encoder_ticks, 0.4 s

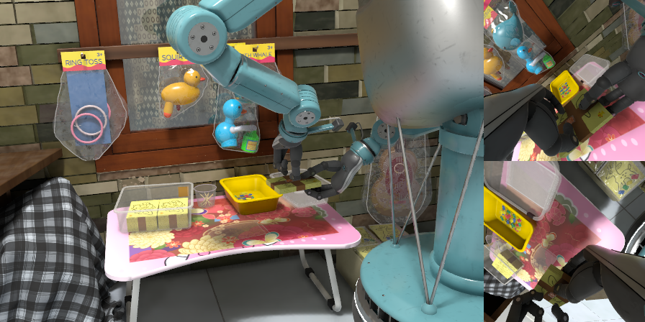R joints 30 0 -71 71 30 -23 147, 331 221 395, 12 99 -1, 0 -1 -100, 7, tips 15 35 124, 20 57 125, 4 58 125. L joints 25 66 -79 126 -32 -64 105, 327 270 408, -1 0 -100, -100 -8 1, 12, tips 18 -28 106, 18 -66 108, 6 -44 74. Torso joints 21. Camera -729 704 807, 91 -28 -29, -30 -95 -4
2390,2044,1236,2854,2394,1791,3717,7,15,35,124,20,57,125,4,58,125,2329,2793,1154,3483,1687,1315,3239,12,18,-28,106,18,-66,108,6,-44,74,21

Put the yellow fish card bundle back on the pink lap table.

2390,2044,1235,2855,2395,1792,3717,0,16,53,118,20,44,121,4,51,122,2326,2821,1161,3535,1699,1294,3224,12,18,-27,106,18,-66,108,6,-44,74,21
